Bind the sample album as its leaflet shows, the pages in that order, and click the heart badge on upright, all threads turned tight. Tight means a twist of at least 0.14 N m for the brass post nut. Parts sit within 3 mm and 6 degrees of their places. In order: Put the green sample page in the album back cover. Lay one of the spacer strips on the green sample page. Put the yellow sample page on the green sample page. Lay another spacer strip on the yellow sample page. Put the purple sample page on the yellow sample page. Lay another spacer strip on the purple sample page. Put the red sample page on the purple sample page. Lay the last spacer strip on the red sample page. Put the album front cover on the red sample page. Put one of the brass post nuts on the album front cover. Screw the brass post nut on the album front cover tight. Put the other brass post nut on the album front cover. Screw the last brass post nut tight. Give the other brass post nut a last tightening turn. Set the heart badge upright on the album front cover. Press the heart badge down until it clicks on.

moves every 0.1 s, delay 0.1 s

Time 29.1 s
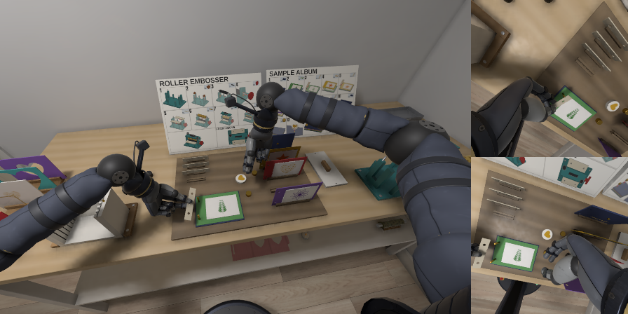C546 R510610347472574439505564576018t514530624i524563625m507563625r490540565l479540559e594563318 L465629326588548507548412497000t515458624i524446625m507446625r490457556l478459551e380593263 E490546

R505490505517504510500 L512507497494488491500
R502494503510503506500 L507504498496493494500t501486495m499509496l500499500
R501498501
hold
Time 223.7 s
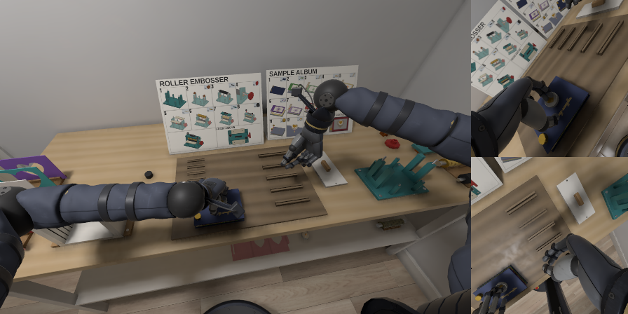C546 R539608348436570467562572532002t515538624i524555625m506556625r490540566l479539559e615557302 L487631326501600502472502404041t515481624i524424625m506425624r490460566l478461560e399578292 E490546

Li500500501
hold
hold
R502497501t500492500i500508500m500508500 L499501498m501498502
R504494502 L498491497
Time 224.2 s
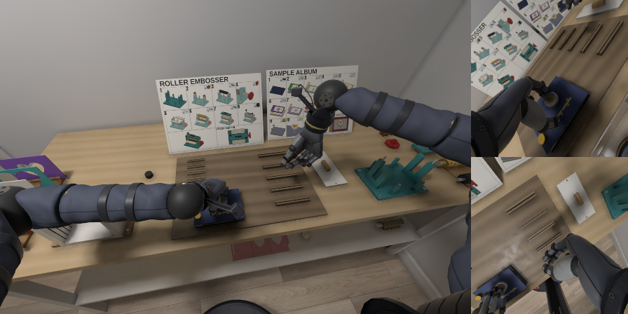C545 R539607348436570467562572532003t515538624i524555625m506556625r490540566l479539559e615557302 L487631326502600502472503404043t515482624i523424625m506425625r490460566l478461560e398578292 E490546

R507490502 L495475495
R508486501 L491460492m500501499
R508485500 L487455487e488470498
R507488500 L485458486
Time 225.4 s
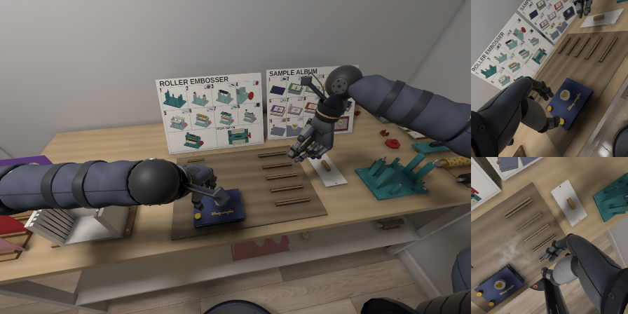C546 R544600349436570467562572532018t515530624i524563625m506563625r490540566l479539559e617555300 L480609319500600500472500404043t515482624i524424626m507424625r490460566l478461560e392564289 E490546

hold
hold
hold
hold
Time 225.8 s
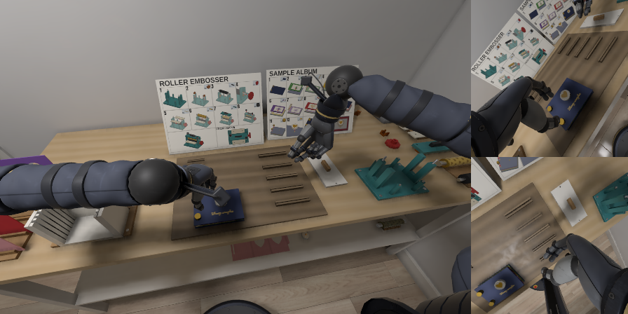C546 R544600349436570467562572532018t515530624i524563625m506563625r490540566l479539559e617555300 L480609319500600500472500404043t515482624i524424626m507424625r490460566l478461560e392564289 E490546

hold
hold
hold
hold
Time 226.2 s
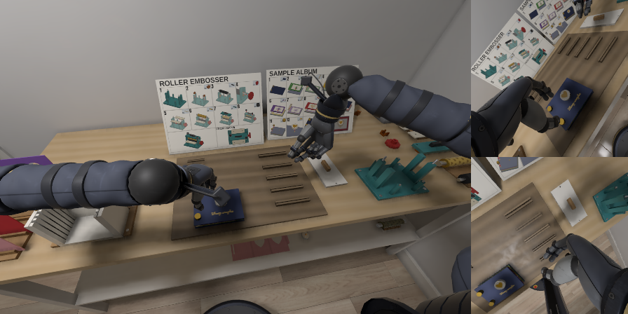C546 R544600349436570467562572532018t515530624i524563625m506563625r490540566l479539559e617555300 L480609319500600500472500404043t515482624i524424626m507424625r490460566l478461560e392564289 E490546

done
